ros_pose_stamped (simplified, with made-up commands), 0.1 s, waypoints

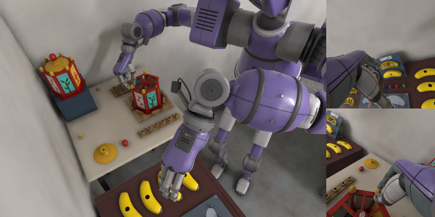R 318 -444 956, 6 27 -96, 98 -18 1, 4, tips 15 32 125, 16 58 126, 7 44 67, -10 42 59. L 605 -7 1115, 0 0 -100, -100 0 0, 96, tips 15 12 123, 21 -106 124, 4 -106 125, -13 -107 122. Base. Camera 812 148 1632, -50 -43 -75, -58 81 -8
right_pose: {position: {x: 0.3175, y: -0.4440, z: 0.9562}, orientation: {x: -0.760, y: -0.635, z: -0.111, w: 0.088}}
right_gripper: {position: 0.0039}
right_thumb: {thumb_x: 0.0153, thumb_y: 0.0324, thumb_z: 0.1246}
right_index: {index_x: 0.0157, index_y: 0.0582, index_z: 0.1261}
right_middle: {middle_x: 0.0068, middle_y: 0.0444, middle_z: 0.0674}
right_ring: {ring_x: -0.0098, ring_y: 0.0421, ring_z: 0.0594}
left_pose: {position: {x: 0.6050, y: -0.0071, z: 1.1150}, orientation: {x: -0.708, y: 0.706, z: -0.002, w: 0.000}}
left_gripper: {position: 0.0960}
left_thumb: {thumb_x: 0.0151, thumb_y: 0.0120, thumb_z: 0.1231}
left_index: {index_x: 0.0211, index_y: -0.1057, index_z: 0.1242}
left_middle: {middle_x: 0.0040, middle_y: -0.1062, middle_z: 0.1253}
left_ring: {ring_x: -0.0126, ring_y: -0.1069, ring_z: 0.1215}
base: {forward: 0.0000, left: 0.0000, turn_left: 0.000}

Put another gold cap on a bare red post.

right_pose: {position: {x: 0.3178, y: -0.4446, z: 0.9530}, orientation: {x: -0.760, y: -0.635, z: -0.112, w: 0.087}}
right_gripper: {position: 0.0000}
right_thumb: {thumb_x: 0.0161, thumb_y: 0.0375, thumb_z: 0.1235}
right_index: {index_x: 0.0172, index_y: 0.0520, index_z: 0.1240}
right_middle: {middle_x: 0.0068, middle_y: 0.0444, middle_z: 0.0670}
right_ring: {ring_x: -0.0098, ring_y: 0.0420, ring_z: 0.0590}
left_pose: {position: {x: 0.6043, y: -0.0068, z: 1.1150}, orientation: {x: -0.708, y: 0.707, z: 0.000, w: 0.000}}
base: {forward: -0.0007, left: 0.0000, turn_left: 0.000}
